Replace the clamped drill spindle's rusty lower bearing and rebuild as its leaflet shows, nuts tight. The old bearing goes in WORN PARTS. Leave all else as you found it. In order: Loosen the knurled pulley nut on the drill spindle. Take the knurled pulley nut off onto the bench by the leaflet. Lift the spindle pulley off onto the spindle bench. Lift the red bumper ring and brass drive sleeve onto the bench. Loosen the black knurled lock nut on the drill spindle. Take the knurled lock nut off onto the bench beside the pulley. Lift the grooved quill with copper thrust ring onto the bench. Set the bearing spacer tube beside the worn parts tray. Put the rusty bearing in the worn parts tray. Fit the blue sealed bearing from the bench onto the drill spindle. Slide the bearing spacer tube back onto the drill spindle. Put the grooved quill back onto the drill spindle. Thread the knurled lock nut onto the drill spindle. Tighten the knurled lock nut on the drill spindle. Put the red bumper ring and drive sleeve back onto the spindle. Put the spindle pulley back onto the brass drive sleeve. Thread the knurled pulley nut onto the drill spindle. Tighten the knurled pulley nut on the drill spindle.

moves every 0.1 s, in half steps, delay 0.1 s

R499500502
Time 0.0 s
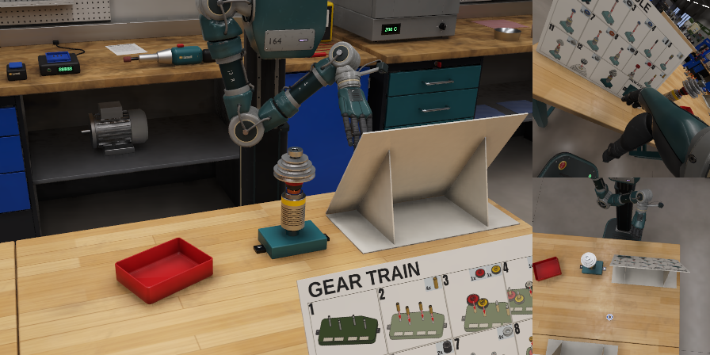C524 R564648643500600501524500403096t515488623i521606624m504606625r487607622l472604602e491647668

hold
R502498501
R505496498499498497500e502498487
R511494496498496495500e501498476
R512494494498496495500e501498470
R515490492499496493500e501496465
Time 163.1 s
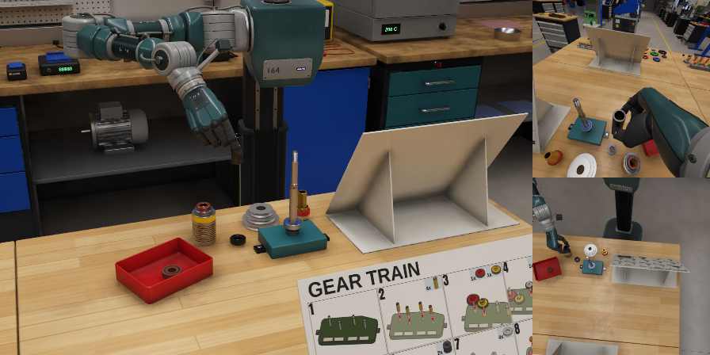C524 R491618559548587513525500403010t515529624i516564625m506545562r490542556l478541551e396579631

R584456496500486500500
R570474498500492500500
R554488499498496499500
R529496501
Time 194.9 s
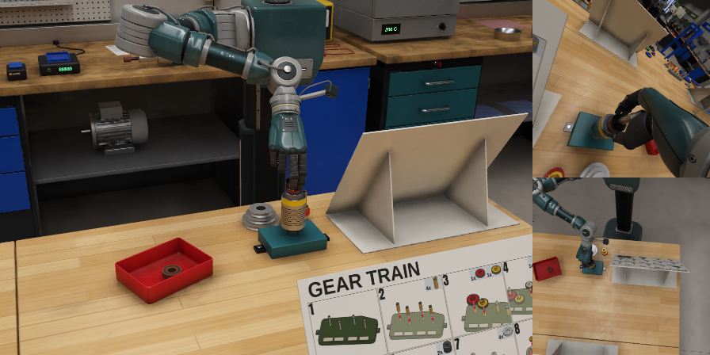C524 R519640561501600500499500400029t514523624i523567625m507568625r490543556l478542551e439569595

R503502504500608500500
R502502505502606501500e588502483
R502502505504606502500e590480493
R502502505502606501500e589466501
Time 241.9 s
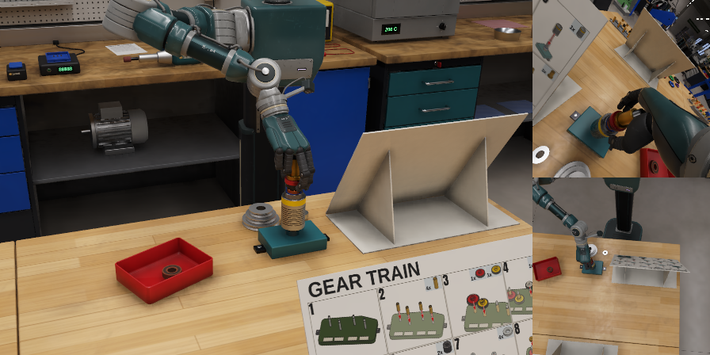C524 R519639561500600500551500414054t515512624i524581625m507581625r490541561l478540555e430561601

Rr500500502l500500502
R501486503r500500502
R501466503e497478510
R501442503l500500502
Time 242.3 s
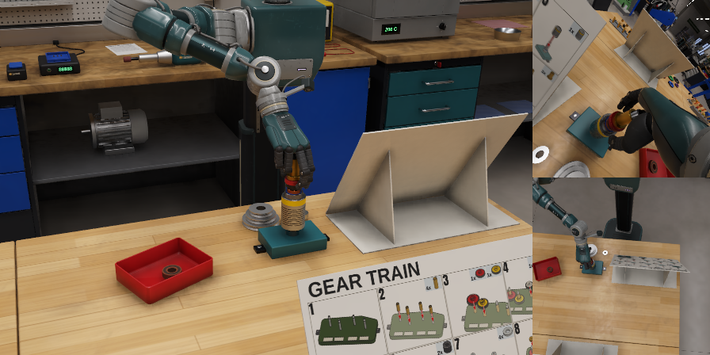C524 R519637561500600500551500414054t515512624i524581625m507581625r490541565l478540558e430560601

R503420504r500499501
R496412513t500495500i500506500m500505500l501500501
R484420528499502502500t500490500i500510500m500510500e475466532
R470450548499504502500e465478536
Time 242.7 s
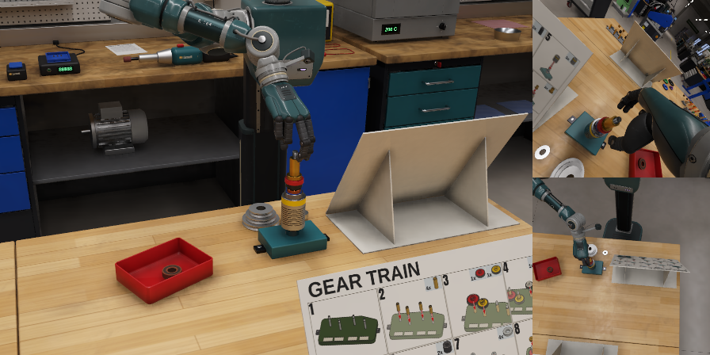C524 R518620563500600500550500414059t515510624i524584625m507584625r490540566l478540559e428553606

R457492566500506500500i500505500e451504536
R453534569502506501500l500499501e448524528
R460566559502504501500e462536515
R474586545e473548500
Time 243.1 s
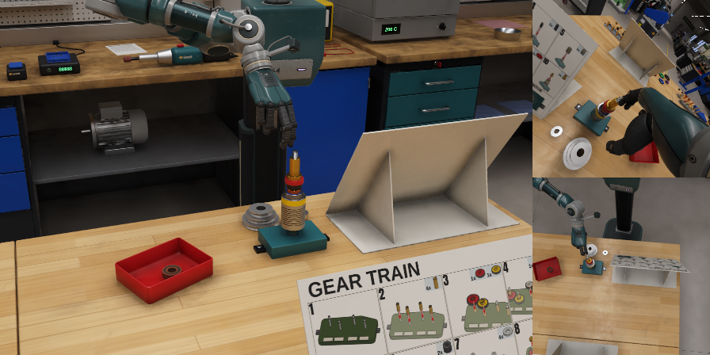C524 R508621576500600500547500412074t515502624i524591625m507591625r490540566l479539560e418552613

R481594535500502500500e478568491
R483598530e483572489
R484598528e484574492
R486592524e489576495
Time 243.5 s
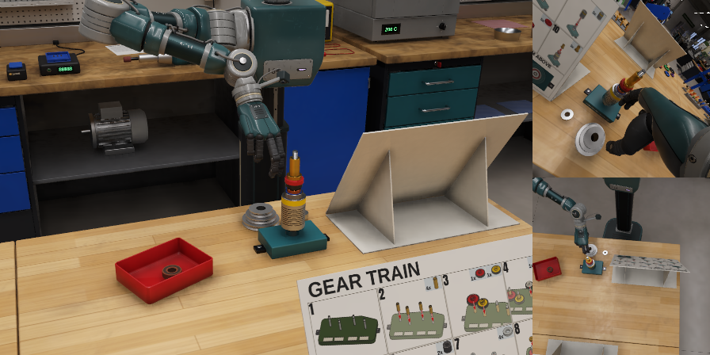C524 R504642583500600500546500411074t515502624i524591625m507591625r490540566l479539560e414565612

R490582520e494560495
R493570514
R498556508
R500536504
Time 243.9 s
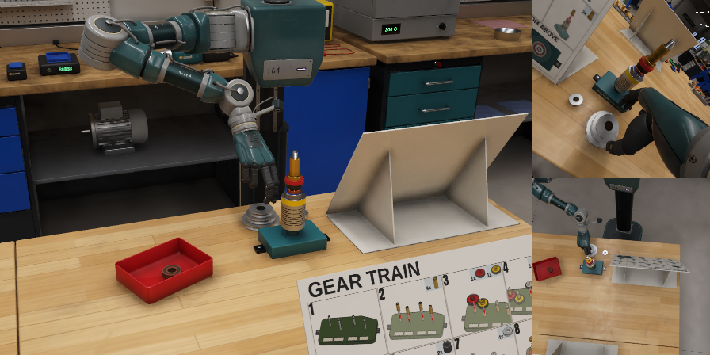C524 R501659587500600500546500411074t515502624i524591625m507591625r490540566l479539560e413578610

R501514503
hold
hold
R502514501
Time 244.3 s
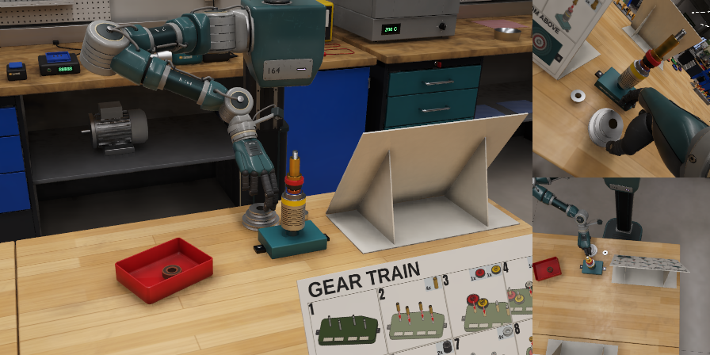C524 R501663587500600500546500411074t515502624i524591625m507591625r490540566l479539560e413581609

R502528501e498528499
R502528501
R501522503
hold
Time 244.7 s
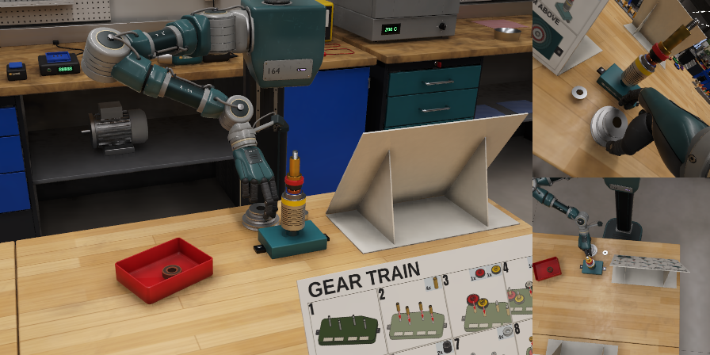C524 R501668586500600500546500411074t515502624i524591625m507591625r490540566l479539560e414585609

R501502503
hold
Rt500507500i500494500m500494500
Rt500513500i500488500m500489500
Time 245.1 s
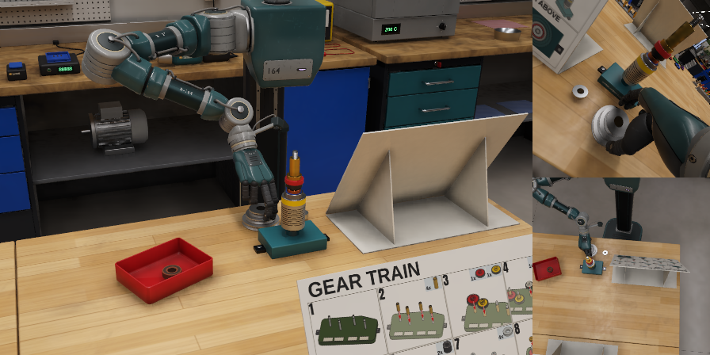C524 R501669587500600500546500411074t515502624i524591625m507591625r490540566l479539560e414586609

Rt500513500i500487500m500488500
Rt500512500i500488500m500488500
Rt500501500i500501500m499500500
Rt501510499i499497500m500498499r500500498l500501498
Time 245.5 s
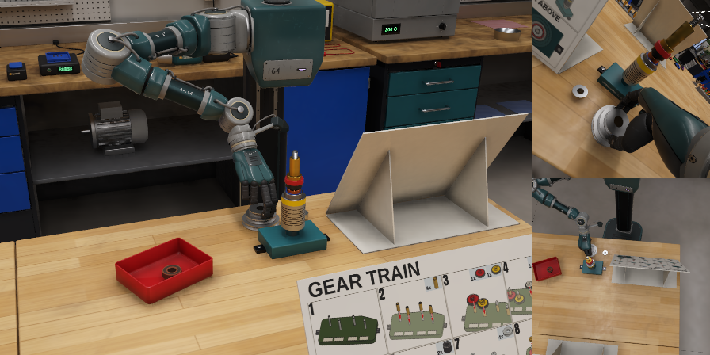C524 R501669586500600500546500411051t515513624i524579626m506579625r490540566l479539560e414586609

Rt502521497i499492499m500494498r500500497l501500497
Rt502525496i499488499m500490498l501500497
Rt502523496r500500497l501501497
Rt502526494i499484497m500486497r500500497l501500497
Rl500500498
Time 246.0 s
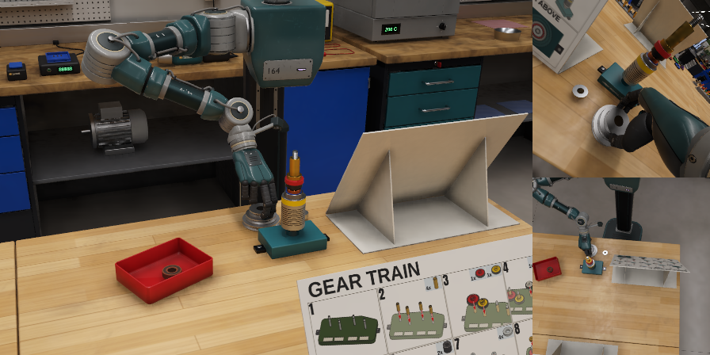C524 R501669587500600500546500411049t515515624i524580626m506579625r490540563l479539557e414586609

Rr500500497l500500498
R503500504
R503492504i498486498m499488497r500501497l500501498
R503478504
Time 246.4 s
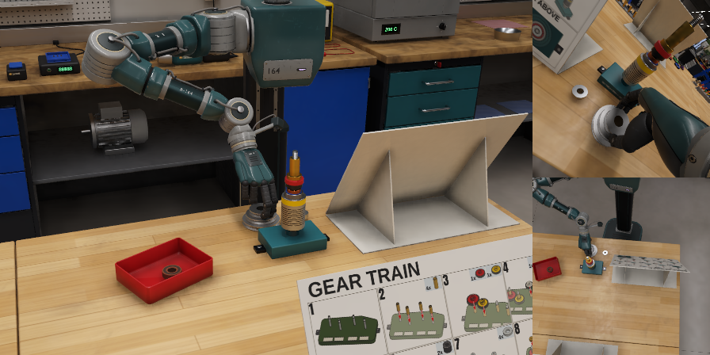C524 R501669587500600500546500411048t515515624i525578625m507578625r490540559l479540554e414586609

R502456501
R502434501r499501499l500501498
R505412498
R511400492499498502500
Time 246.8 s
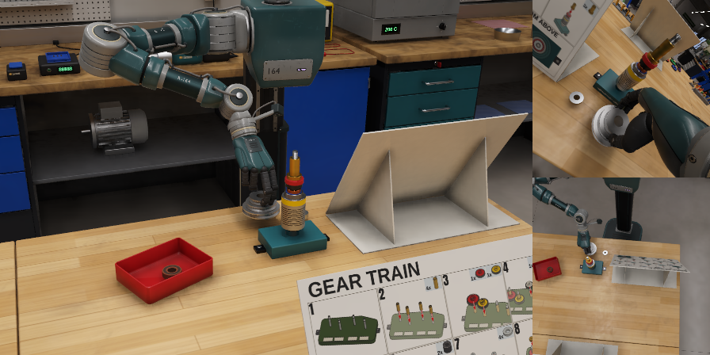C524 R501658586500600500546500411048t515515624i524579625m506578625r490541557l478541552e412582611

R515396487r500501499e497446510
R517394484500498500500e499444511
R518394482500496500500e499452511
R516396481500496500500e504452511
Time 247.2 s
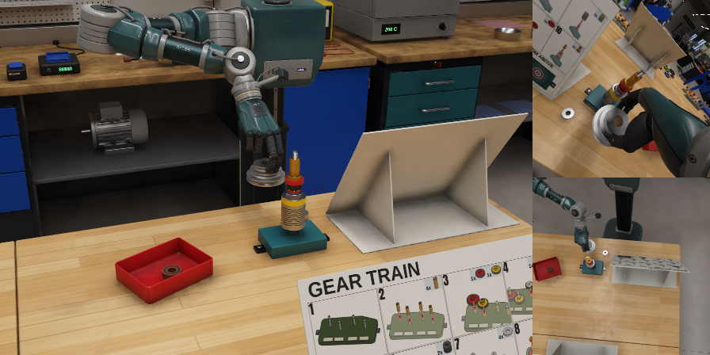C524 R504636583500600500547500412048t515515624i524579625m506578625r490542556l478541551e411571613

R518398477
R523398476500496500500
R529412467
R534432457500498500500
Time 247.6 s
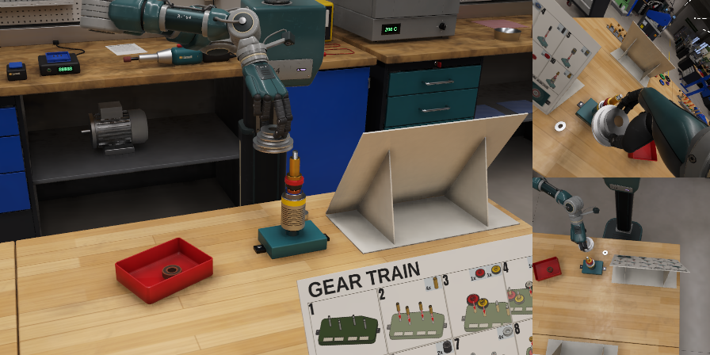C524 R508614577500600500550500413048t515515624i524579625m506578625r490542556l478541551e413561614

R541458447e541474475
R547480440e548482470
R540500450e540494473
R524514469
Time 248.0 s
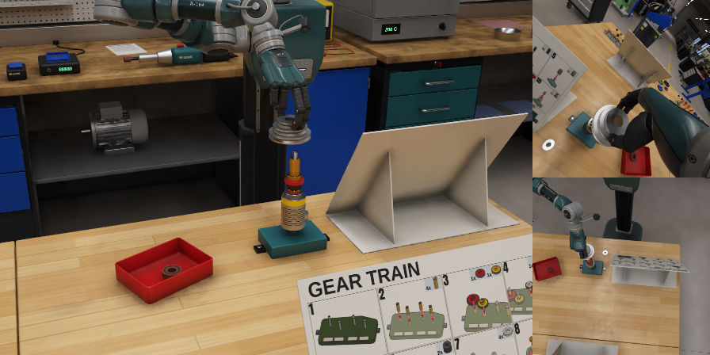C524 R517607564500600500550500414048t515515624i524579625m506578625r490542556l478541551e423555608

R511516487
Rt501526494r500501499l500501500
hold
hold
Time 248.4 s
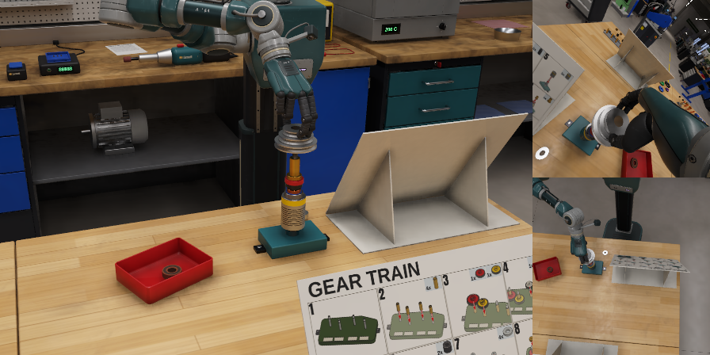C524 R519610561500600500550500414048t515515624i524579625m506578625r490542556l478542551e426556605

R503498504
hold
hold
R503498504
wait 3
R501506503
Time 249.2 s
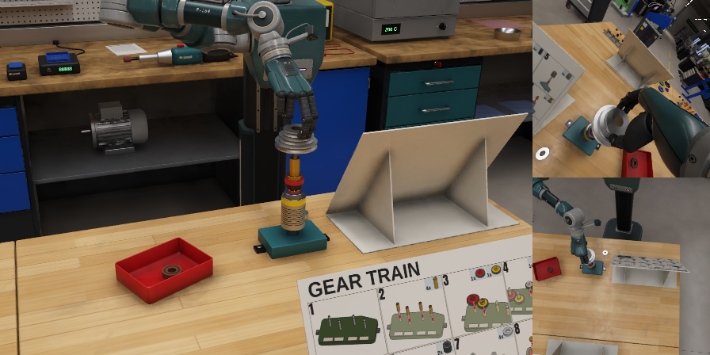C524 R519610561500600500550500414048t515515624i524579625m506578625r490543556l478542551e427556605

R501514503
R501516503
R501514503
R501516503
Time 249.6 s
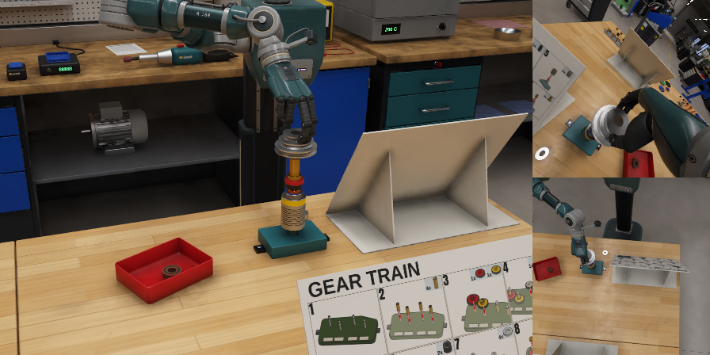C524 R519613561500600500550500414048t515515624i524579625m506578625r490543556l478542551e426557605

R501516503
R503514504
R503516504
R503524504
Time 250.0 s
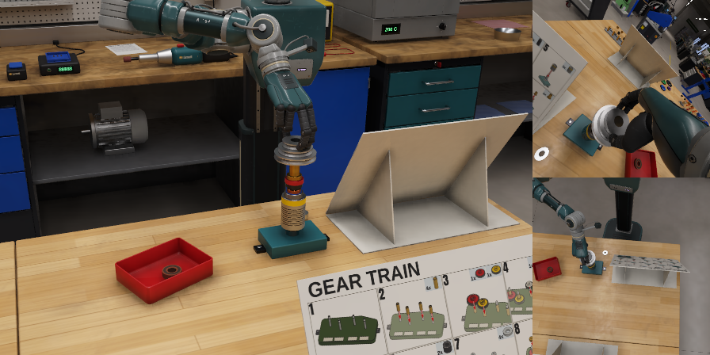C524 R519617561500600500550500413048t515515624i524579625m506578625r490543556l478542551e426559604

R501532503
R501528503e502508496
R501520503
R503514504
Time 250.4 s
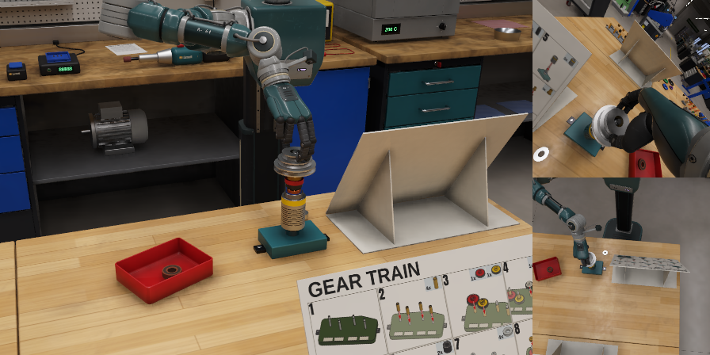C524 R519623561500600500550500414048t514515624i524579625m506578625r490543556l478542551e427561603

R503512504
R501506503
hold
hold
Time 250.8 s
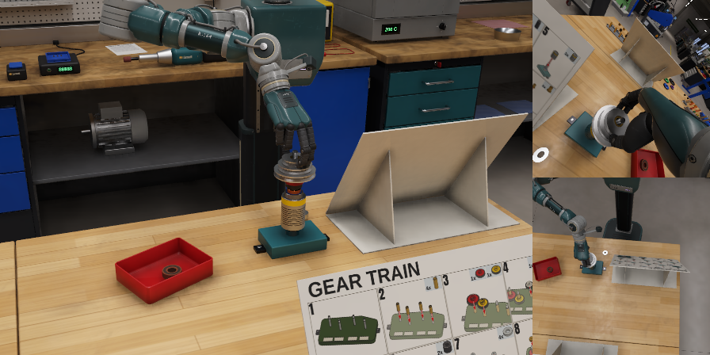C524 R519626561500600500550500414048t514515624i524579625m506578625r490543556l478542551e427562602

R501502503t501514498i499492499m500494499
Rt500499500i500499500m500499500
Ri500501500m500501500
Rt500499500i500502500m500502500
Rt500499500i500502500m500502500
Rt500498500i500503500m500503500
R503500504t500492500i500508500m500509500r500499504l500498503
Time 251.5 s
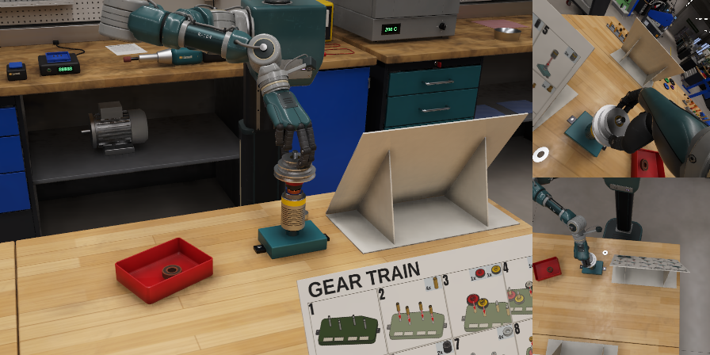C524 R519626561500600500550500414054t514512624i524581625m506581625r490543556l478542551e427563602

Rt501489500i500511500m500515500r500499503l500499503
Rt501491500i500507500m501515500r500498507l501497504
Rt501496500m501505500r500499504l501499505
Rt500499500m500498500l500500503
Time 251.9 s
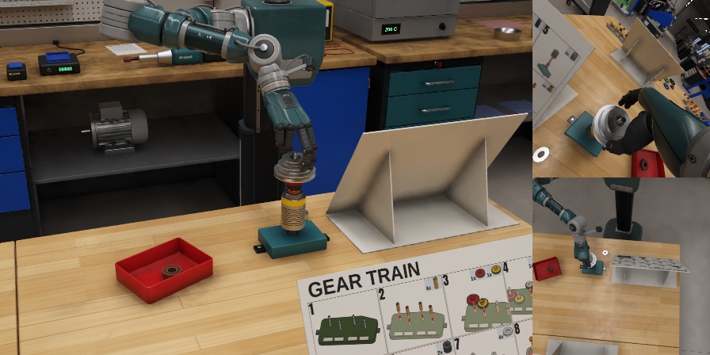C524 R519627561500600500550500414076t515502624i524591625m506596625r490541561l478540554e427563602

Rr500500502l500500503
R501486503m500497500r500500502l501499502
R501466503l501499503
R504452515500496500500t500506500i500495500m500495500r500499503
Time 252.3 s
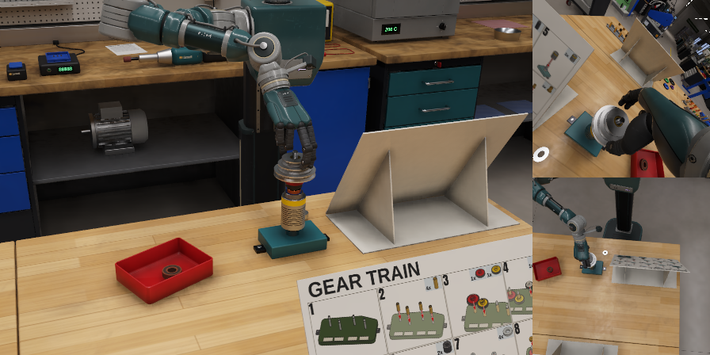C524 R519625561500600500550500413075t515502624i524591625m506592625r490541564l479539558e427562603

R510448538499490502500t500512500i500489500m500490500l500500501
R514468562499484502500t500512500i500488500m500488500e491480514
R520500583500480500500t500501500i499500500m500499500
R519536585500482500500t500505500i499498500m500497500r500501499l500500499
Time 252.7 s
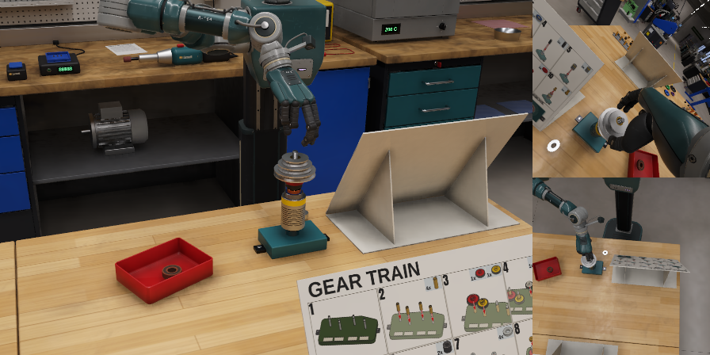C524 R521617571500600499558500418053t515513624i524580626m506581625r490540566l479539560e426558605

R516564572500486500500t500501500i500497500m500498500r500501500l501500500
R512584557502490501500t500504500i500495500m500495500
R511592545502494501500t500501500i500499500m500499500e510540478
R510594538500496500500t500508499i500497499m500496499r500500499l500500499e518546477
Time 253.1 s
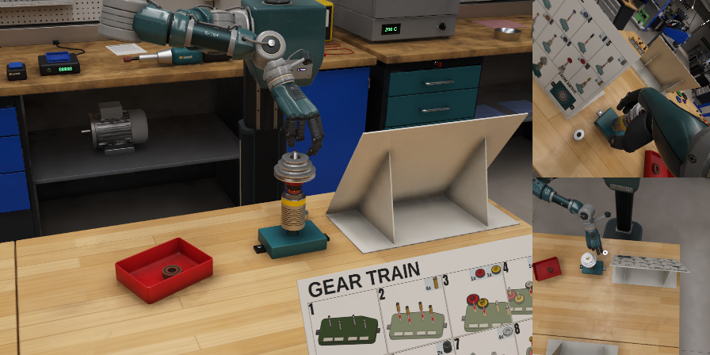C524 R524632585499600500565500424050t515514624i524578626m506579625r490541566l479539560e426563603

R508592533498496499500t500501500i500498500m500498500r500499500l499500500e517554479
R506586525t500503500i500497500m500498500e515558483
R505576518500498500500t500498500i500500501e509552486
R503570512t500499500l501500500e507546490
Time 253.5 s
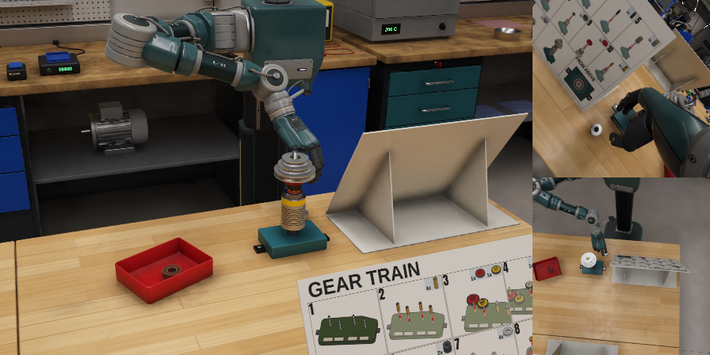C524 R525651591500600500567500426044t515518624i524576625m506577625r490540566l478539560e431574598

R503566508i500501500e508546493
R503560504r500501500e505542494
R502552501
R502534501
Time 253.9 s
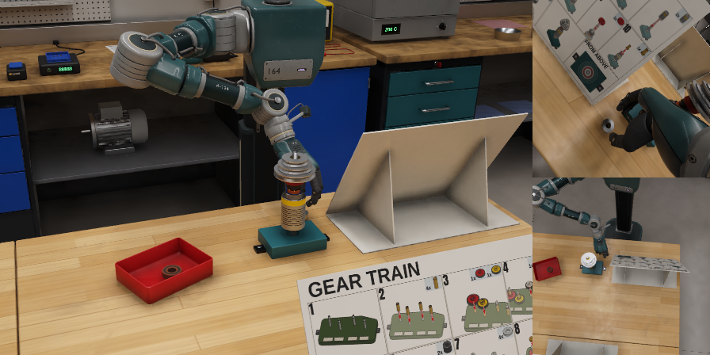C524 R526665592500600500567500426045t515517624i524577626m506577625r490540566l479539560e433584596

R501514503
hold
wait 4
R500498500
hold
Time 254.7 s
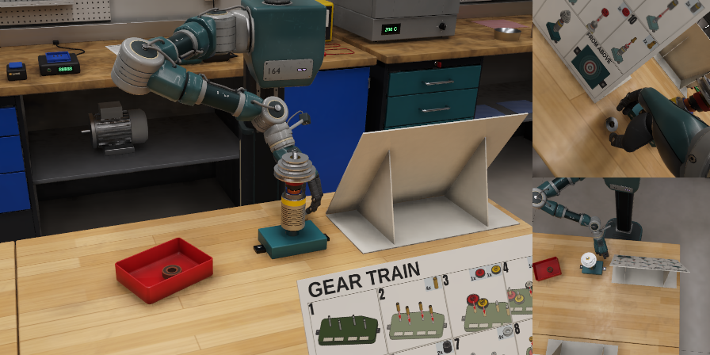C524 R525668592500600500567500426045t515517624i524577626m506577625r490540566l479539560e434587596

hold
hold
R502516505
R503530508
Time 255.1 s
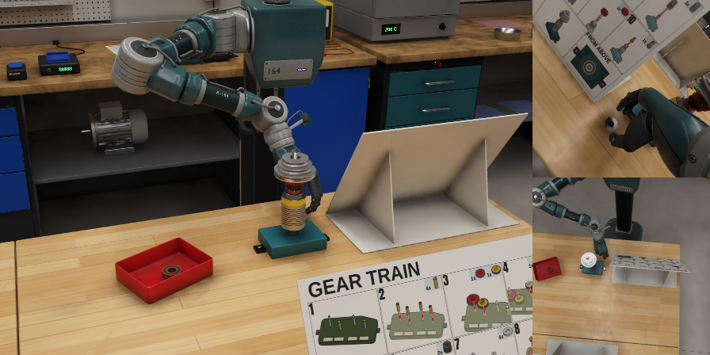C524 R525668592500600500567500426045t515517624i524577626m506577625r490540566l479539560e433587596

R503530508
R502524505
R501514503
hold
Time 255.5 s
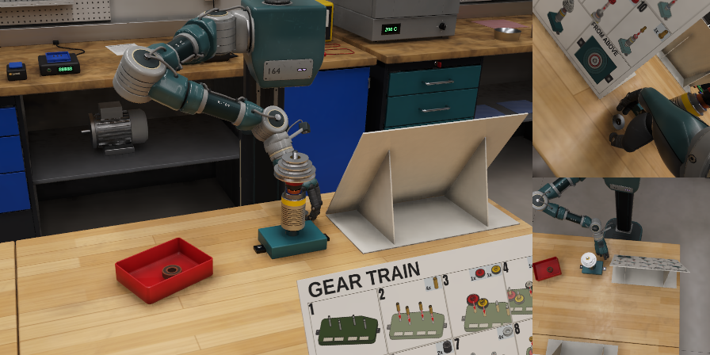C524 R525675593500600500567500426045t515517624i524577626m506577625r490540566l479539560e434592596

hold
Rt500503500i500497500m500498500
Rt500508500i500491500m500492500
Rt500512500i500487500m500488500
Rt500505500i500498500m500495500
Rt500504499i500498499m500499499r500500499l500500499
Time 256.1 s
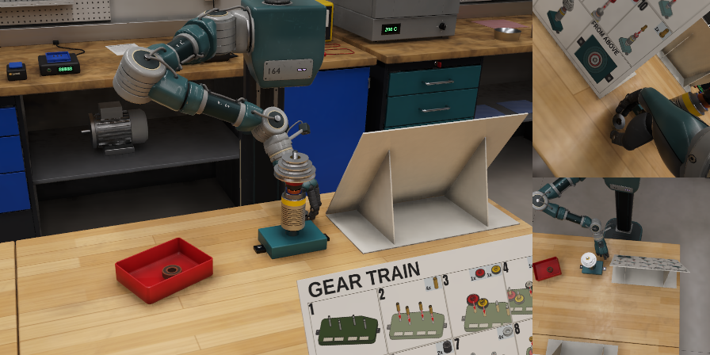C524 R525675593500600500567500426031t515523624i524569626m506570625r490540566l479539560e434592596

Rt501509497i499496498m500498498r500500497l500500498
Rt502515496i499491498m500494498l500500497
Rr500500497
Rt501513497i499491498m500494499r500500497l501501497
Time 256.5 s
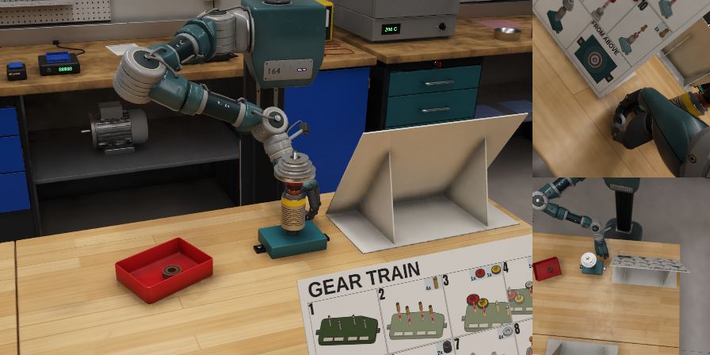C524 R525675593500600500567500426026t515527623i524568625m506568624r490540564l479539558e434592596

Rt501514497i499490498
Rm500494498r500500497l501501498
Rt501509498i499493499m500496499r499500497l500500498
Rt501510498l500500498
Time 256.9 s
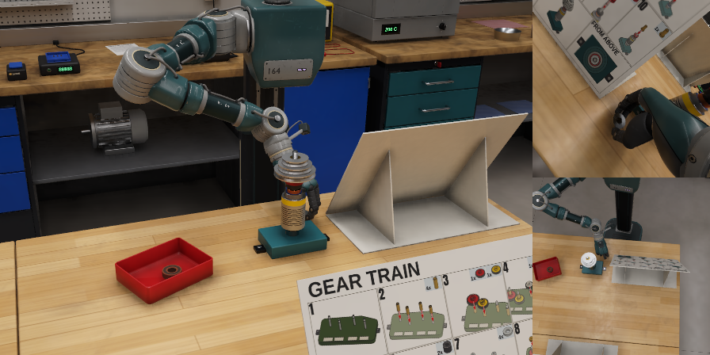C524 R525675593500600500567500426025t515527624i524567625m506567625r491540561l479540555e434592596

R501496503r500501497l500500498
R501484503r500501498l500501498e500486500
R502468501e496474500
R502446501500496500500e492458503
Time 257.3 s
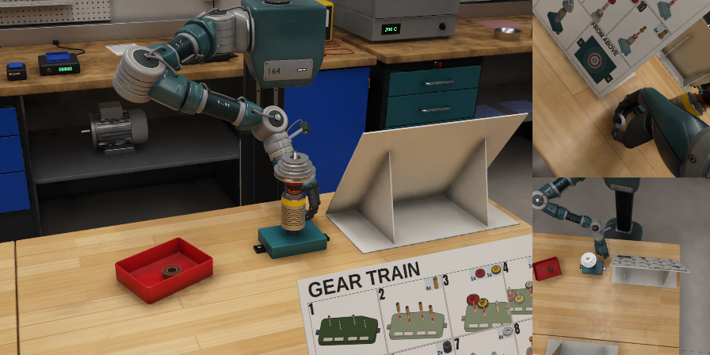C524 R525673593500600500567500426025t515527624i524567626m506567625r490541557l479540552e434591596

R500426500500490500500t502511497i499493498r500501499l500501499
R499410493502472501500t502513497i499492498
R498402486502454501500t502515496m499494498r500501499e466400528
R497412483500448500500i499491498r499501499e474400532
